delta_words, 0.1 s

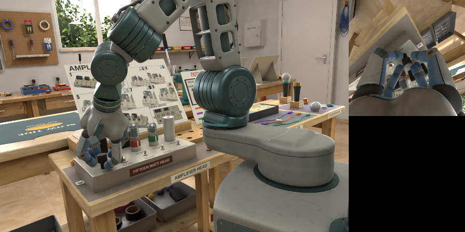R -199 229 608, -28 89 37, -64 -46 62, 34, tips 0 -26 157, 27 0 158, 0 26 158, -27 0 157. Base. Camera 306, -1 22 98, 100 7 0

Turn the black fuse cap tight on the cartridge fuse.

R away 1 tipaway 8 ccw 24 tipright 10 open 1t500500500i500500500m500500499r500500500 B500500500
